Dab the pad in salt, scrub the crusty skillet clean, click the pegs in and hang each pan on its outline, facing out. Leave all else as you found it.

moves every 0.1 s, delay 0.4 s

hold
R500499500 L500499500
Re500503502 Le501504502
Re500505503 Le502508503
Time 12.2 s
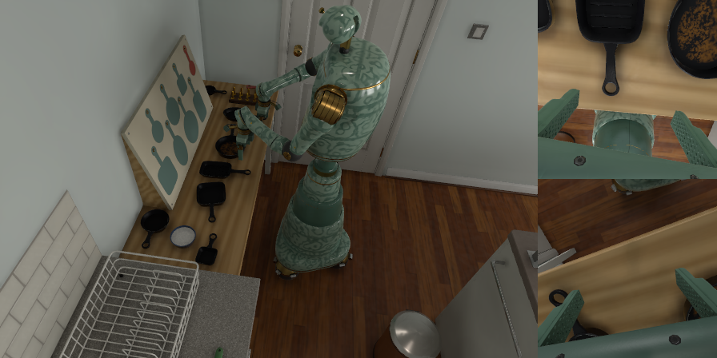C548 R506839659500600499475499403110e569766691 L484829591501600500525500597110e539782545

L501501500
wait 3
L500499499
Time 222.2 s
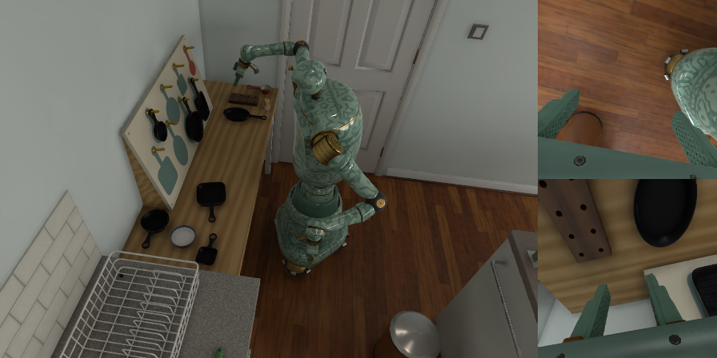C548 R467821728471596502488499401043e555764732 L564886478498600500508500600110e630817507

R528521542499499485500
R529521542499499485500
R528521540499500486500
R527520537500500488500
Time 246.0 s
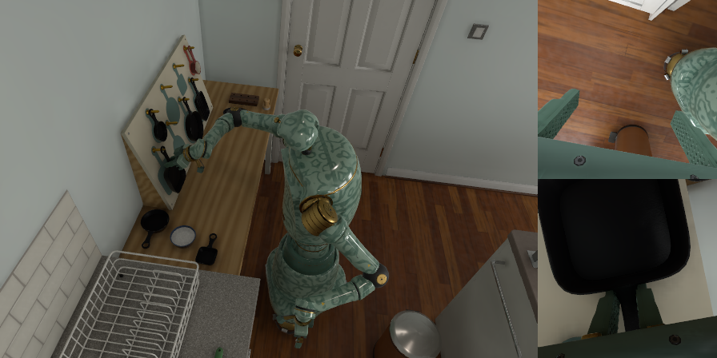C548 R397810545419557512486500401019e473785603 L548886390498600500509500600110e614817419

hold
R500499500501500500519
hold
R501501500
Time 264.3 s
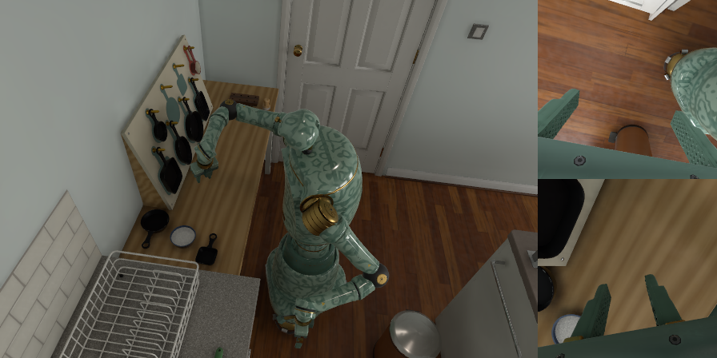C548 R443821529490598516587500550042e466768591 L548886390498600500509500600110e614817419

R508516462488515497500
R508516461487515498500
R508516460487515499500
R508518460487515499500e501526486
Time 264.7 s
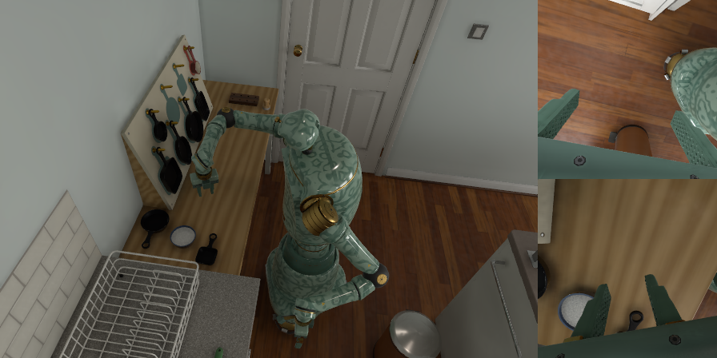C548 R446827513500600501595500530042e464773583 L548886390498600500509500600110e614817419

R507519460487515500500e503528485
R507519461488514500500
R507518461488514501500
R506516467490512502500
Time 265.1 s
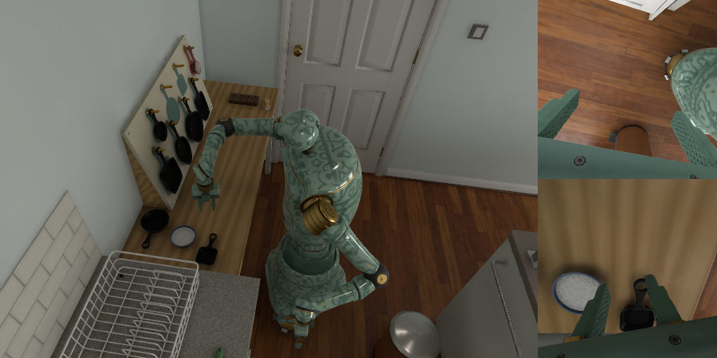C548 R450835496501599484600500508042e464782576 L548886390498600500509500600110e614817419

R504512476492509502500
R502507486495505501500
hold
hold
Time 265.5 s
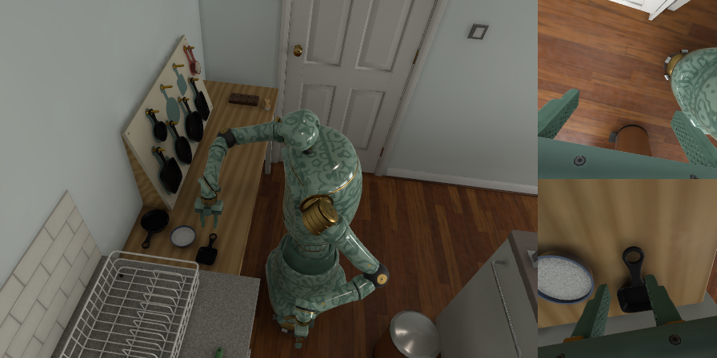C548 R453843480496595469599500487042e465792569 L548886390498600500509500600110e614817419

hold
hold
hold
R500500501
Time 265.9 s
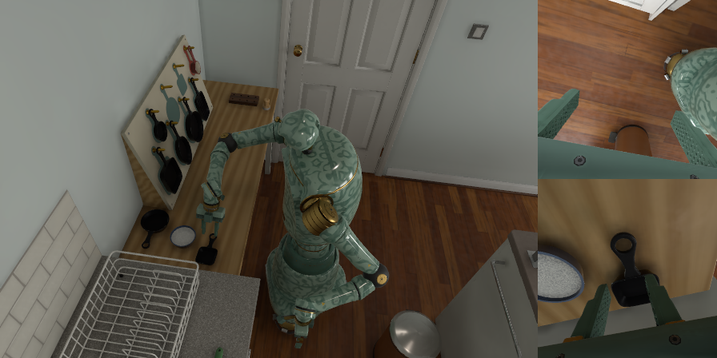C548 R453845476494593465599500483042e466794567 L548886390498600500509500600110e614817419

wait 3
R501508496
R502517493
R502525490500499500500
R501527489
R501523489
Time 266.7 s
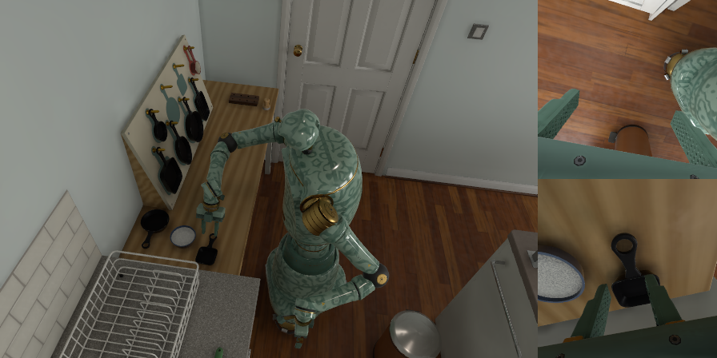C548 R453846476494593465599500483042e466795567 L548886390498600500509500600110e614817419

R499517490
R499511491
R499508492
R499506493
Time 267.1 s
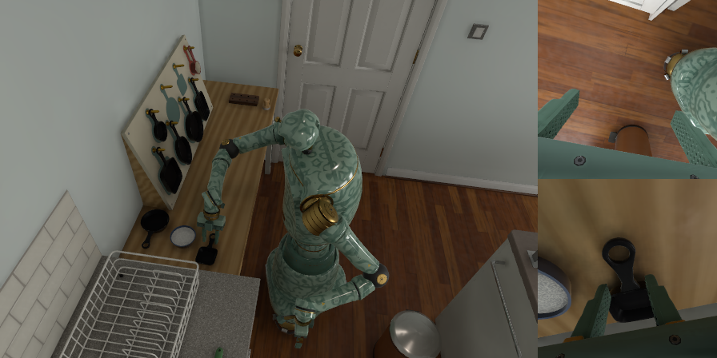C548 R454856471495594465599500484042e469801562 L548886390498600500509500600110e614817419

R499506496
R500504498
R500503499
hold
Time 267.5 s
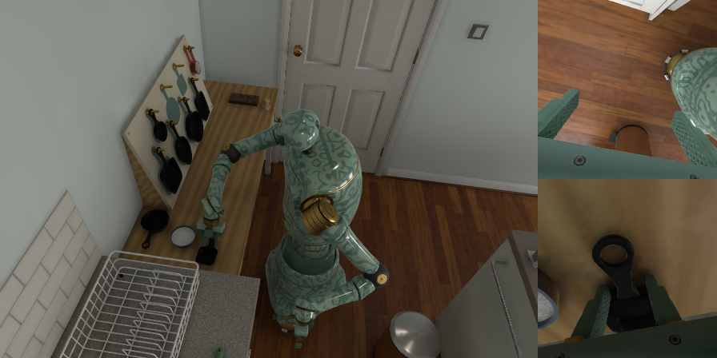C548 R453861468495594465599500484042e470803558 L548886390498600500509500600110e614817419

hold
R500503499500500501460
R500503499500500501460
R497503500500501501477
hold
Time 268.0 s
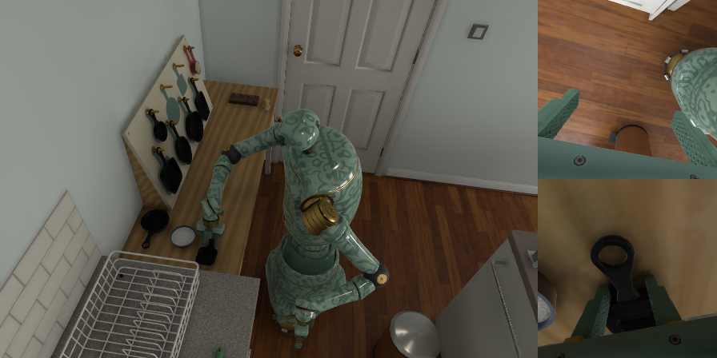C548 R453861468495593465599499484042e470803558 L548886390498600500509500600110e614817419

hold
R498503500500500501500
R498498500
R498490501
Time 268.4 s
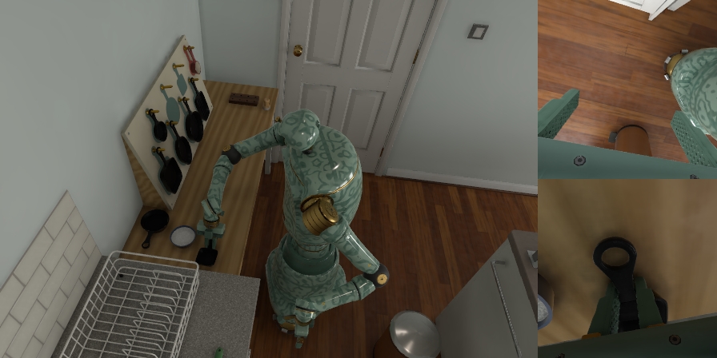C548 R454861467495593465599499484019e470803558 L548886390498600500509500600110e614817419

R499480503
R500472506500499500500
R499471515502497500500
R496470529505494500500
R494468540507491499500
R493467545508490499500
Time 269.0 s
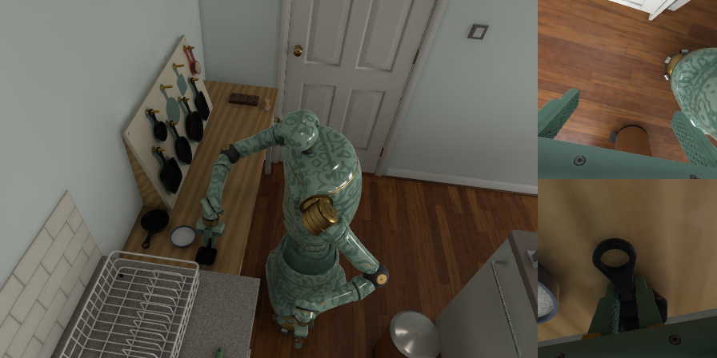C548 R453856468494594465599500484019e469800559 L548886390498600500509500600110e614817419

R492466547509489499500
R492466548509489500500
R492467549509489501500
R493468550509488501500
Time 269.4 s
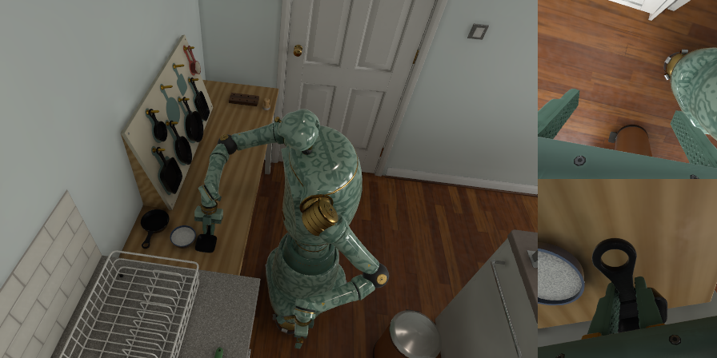C548 R451844481498596472600500494019e465790569 L548886390498600500509500600110e614817419

R492468550509488501500
R491468550509488501500
R491468551510487502500
R491469551510487502500
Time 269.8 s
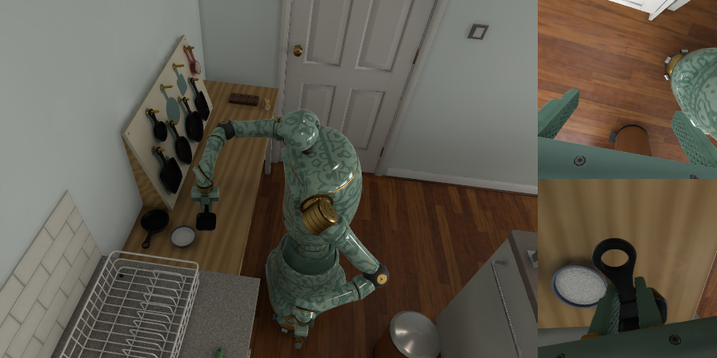C548 R448831501501599485599501511019e464778581 L548886390498600500509500600110e614817419

R491470551509487503500
R490471551509487504500
R490471552509487504500
R489471552510487504500
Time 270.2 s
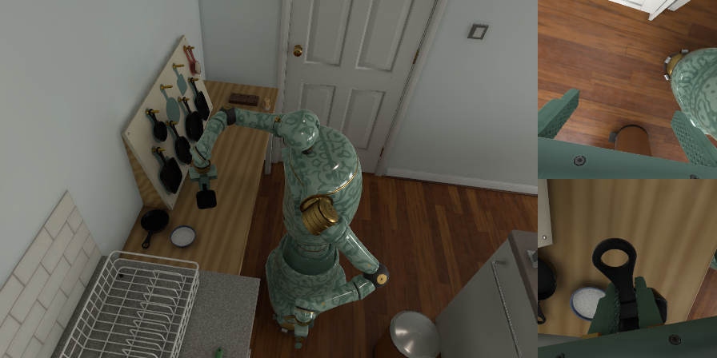C548 R444818522500600499596500529019e467767593 L548886390498600500509500600110e614817419

R489472552510487505500
R489473552509487505500e519496529
R489473553508486506500
R488473553508486506500
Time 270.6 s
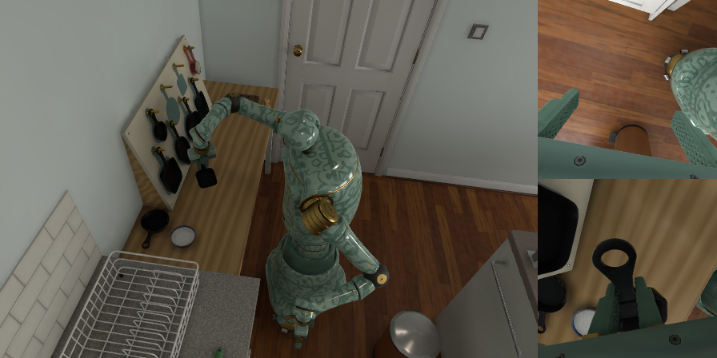C548 R440806544493599511588501547019e473760605 L548886390498600500509500600110e614817419

R488473552508486507500
R487473551508486508500
R487474552508487508500
R487474552508487508500
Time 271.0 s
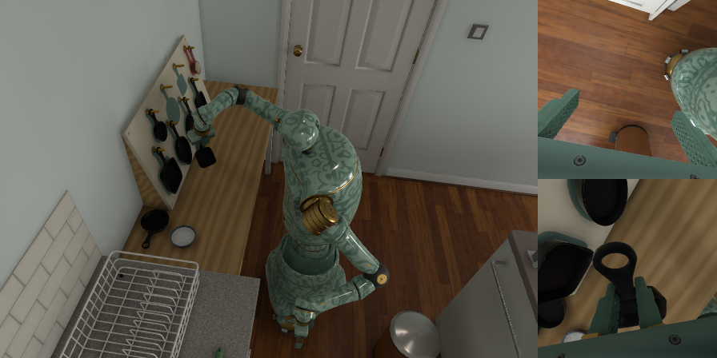C548 R435796566482596521577500564019e481759616 L548886390498600500509500600110e614817419

R487475552507487509500
R486474551507487510500
R486474551506487510500
R486474551506487510500
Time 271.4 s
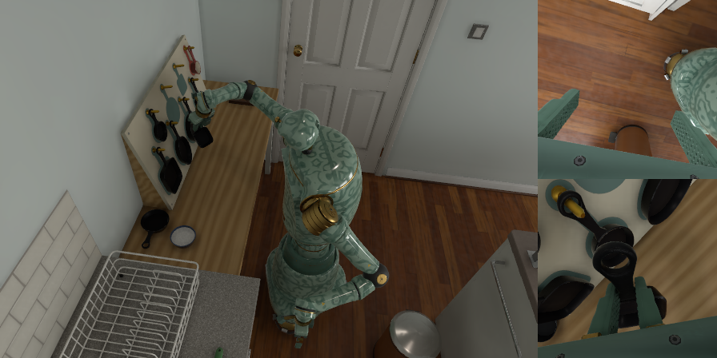C548 R429785587467591526563500578019e491762626 L548886390498600500509500600110e614817419

R486474551506488510500
R486474550505488511500
R485474549504488511500
R485473549504488511500
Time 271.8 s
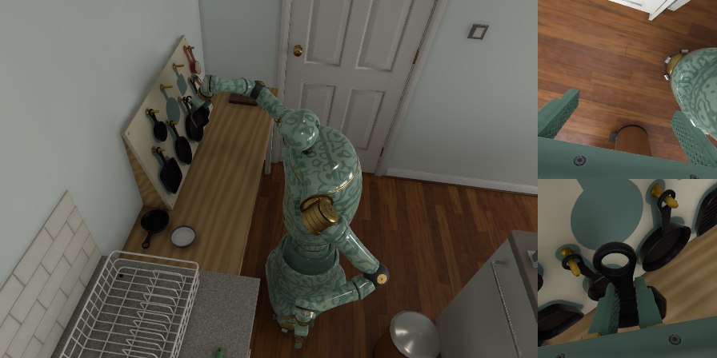C548 R422775608450582526546501589019e500767634 L548886390498600500509500600110e614817419

R486474548504489511500
R486475546503490511500
R488478538502491510500
R491483527501494508500
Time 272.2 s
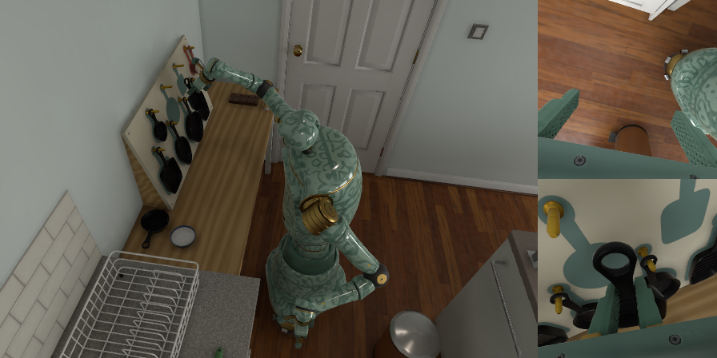C548 R416765629434572520530500596019e508768638 L548886390498600500509500600110e614817419

R495489516501497505500
R498494506
hold
hold
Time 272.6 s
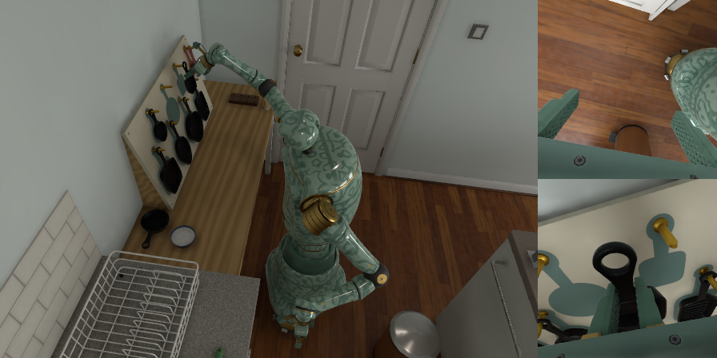C548 R410756647422561512516500599019e509767638 L548886390498600500509500600110e614817419

hold
hold
hold
R502497499
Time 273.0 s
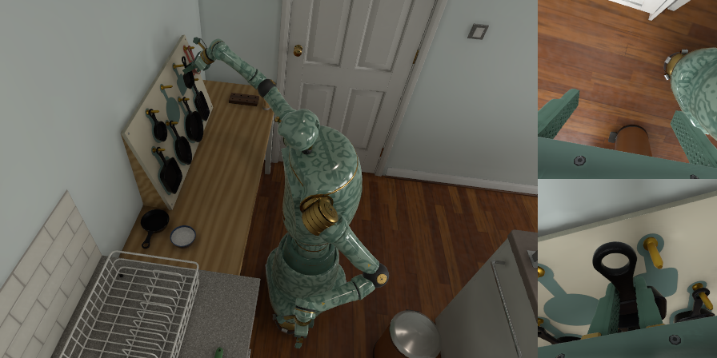C548 R409754649420559511514500599019e509767638 L548886390498600500509500600110e614817419

hold
R501498499
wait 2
R503506506500499499500
R505514512500499497500
R506522519500500495500
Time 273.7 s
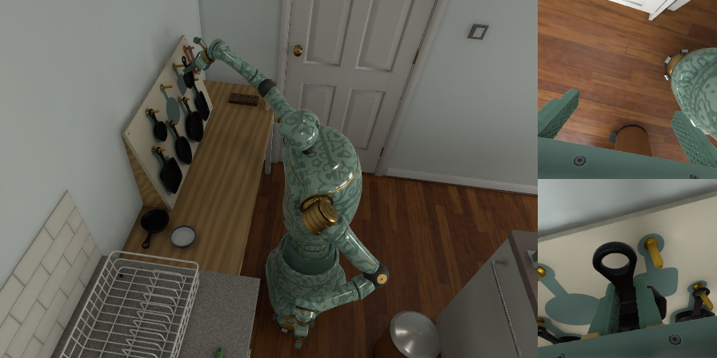C548 R409754649420559511514500599019e509767638 L548886390498600500509500600110e614817419

R506526522500500494500
R501523519499500495500
R494517514499500497500
R486511507500500498500
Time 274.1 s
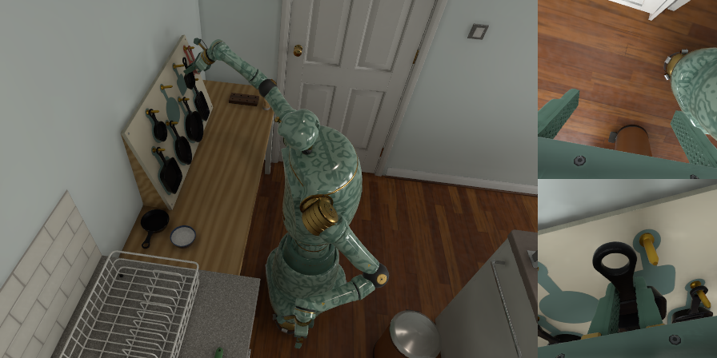C548 R410759653422562511513500599019e511768639 L548886390498600500509500600110e614817419

R482506504
R480503502
R481503502
R485504501
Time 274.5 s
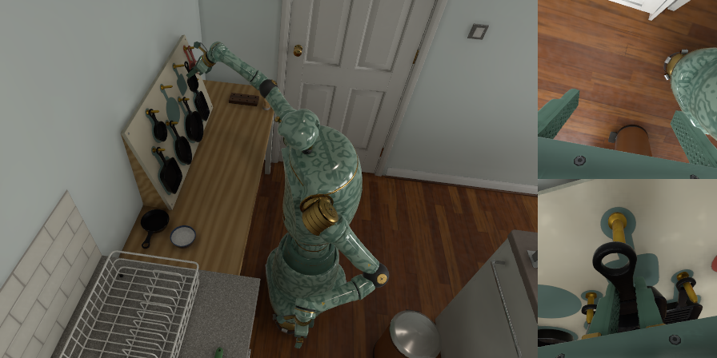C548 R409768660426567510513500599019e508769638 L548886390498600500509500600110e614817419

R491504501
R497502501
R499501499
hold
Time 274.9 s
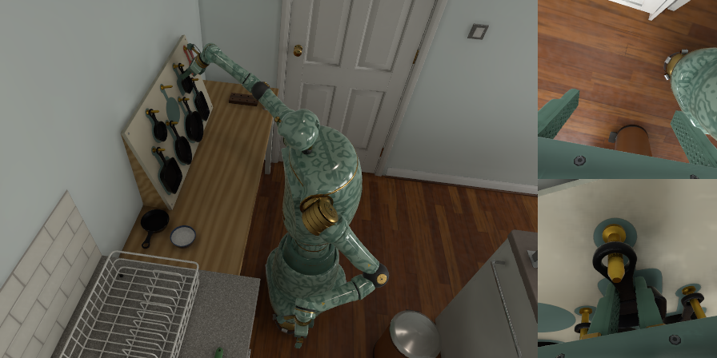C548 R400771661427567510513500599019e500769633 L548886390498600500509500600110e614817419

hold
R500501499500499499519
hold
hold
hold
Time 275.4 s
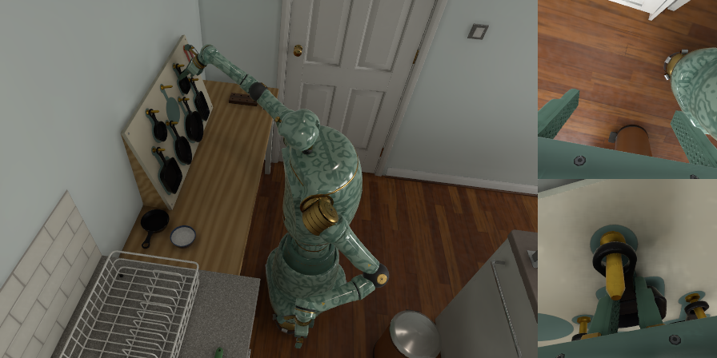C548 R399772662426566510514500599019e499769633 L548886390498600500509500600110e614817419

R504496500
R511490499
R523485496
R536483493
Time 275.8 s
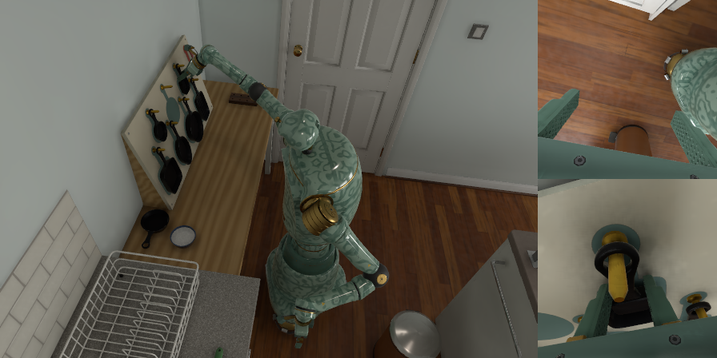C548 R398772661426567510513500599038e498769632 L548886390498600500509500600110e614817419

R539489484
R533501469500500498500
R524514456499500496500
R517521451499500495500
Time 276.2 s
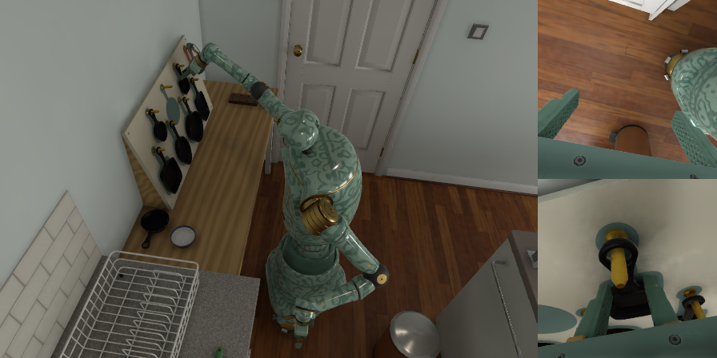C548 R405768660426567510513500599038e507769637 L548886390498600500509500600110e614817419

R512525451499499495500
R509527451499499496500
R508527453499500496500
R507526455499500496500
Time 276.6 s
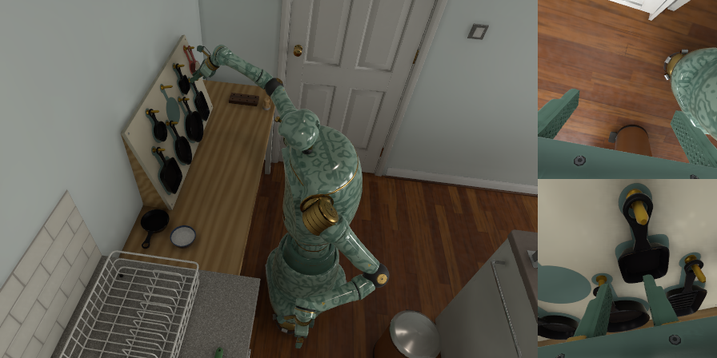C548 R418770647429569510514499599038e521767642 L548886390498600500509500600110e614817419

R506521462499499496500
R505515472
R503509484499500498500
R502504493499500499500
